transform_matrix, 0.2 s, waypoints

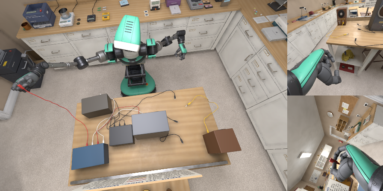R 681 -565 537, 82 48 31, 51 -86 -2, 1, tips 19 34 106, 22 56 108, 6 46 62, -10 44 56, -22 42 50. L 257 445 124, 27 -39 -88, -82 -57 0, 17, tips 17 -24 106, 17 -70 108, 6 -43 75, -10 -40 66, -21 -39 60. Base. Camera 1073 79 1110, -43 0 -90, 10 99 -5
right matrix: -0.261 0.508 0.821 0.681 -0.177 -0.861 0.477 -0.565 0.949 -0.020 0.315 0.537; gripper: 0.001; thumb: 0.019 0.034 0.106; index: 0.022 0.056 0.108; middle: 0.006 0.046 0.062; ring: -0.010 0.044 0.056; little: -0.022 0.042 0.050
left matrix: 0.500 -0.821 0.274 0.257 -0.722 -0.571 -0.392 0.445 0.479 -0.002 -0.878 0.124; gripper: 0.017; thumb: 0.017 -0.024 0.106; index: 0.017 -0.070 0.108; middle: 0.006 -0.043 0.075; ring: -0.010 -0.040 0.066; little: -0.021 -0.039 0.060
base: 0.000 0.000 0.000

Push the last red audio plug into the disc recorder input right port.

right matrix: -0.261 0.508 0.821 0.680 -0.177 -0.861 0.477 -0.565 0.949 -0.020 0.315 0.537; gripper: 0.000; thumb: 0.021 0.046 0.100; index: 0.021 0.044 0.101; ring: -0.010 0.043 0.055; little: -0.021 0.042 0.050
left thumb: 0.018 -0.024 0.107; index: 0.017 -0.069 0.108; ring: -0.010 -0.040 0.065; little: -0.022 -0.039 0.060
